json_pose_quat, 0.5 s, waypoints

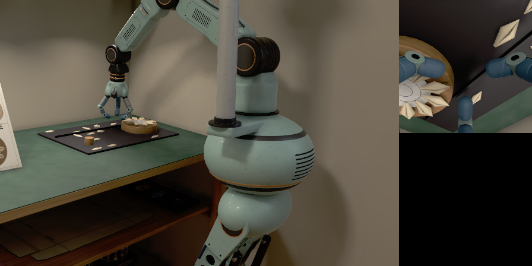R 600 -4 62, 3 -4 -100, 98 21 3, 48, tips 0 -32 132, 28 16 132, -28 16 132. Base. Camera -804 1252 518, 60 -76 -25, -77 -63 9
{"arm": {"position": [0.600, -0.004, 0.062], "rotation": [0.025, 0.629, 0.777, -0.004], "gripper": 0.048, "thumb": [0.000, -0.032, 0.132], "index": [0.028, 0.016, 0.132], "middle": [-0.028, 0.016, 0.132]}, "base": [0.000, 0.000, 0.000]}

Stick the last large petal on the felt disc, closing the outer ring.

{"arm": {"position": [0.607, 0.053, 0.042], "rotation": [0.003, 0.717, 0.697, 0.003], "thumb": [0.000, -0.032, 0.133]}}
